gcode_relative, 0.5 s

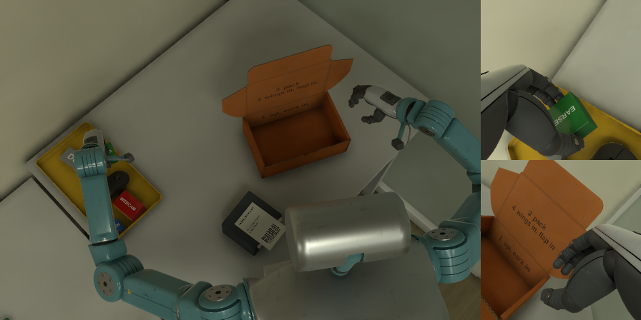R 539 -220 954, 24 24 -94, 87 38 32, 34, tips 16 23 124, 21 71 126, 4 72 125. L 647 458 831, 3 -2 -100, -99 -15 -2, 50, tips 15 -14 124, 21 -79 126, 4 -80 125. Base. Camera -43 236 2180, 39 -9 -92, -25 -97 -1

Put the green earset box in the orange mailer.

T1 G91 G1 X-0.2 Y0.6 Z0.2 A0.0 B0.0 C0.0 S33.6
T2 G91 G1 X-89.4 Y-103.0 Z44.5 A-0.4 B-3.2 C-26.0 S35.2
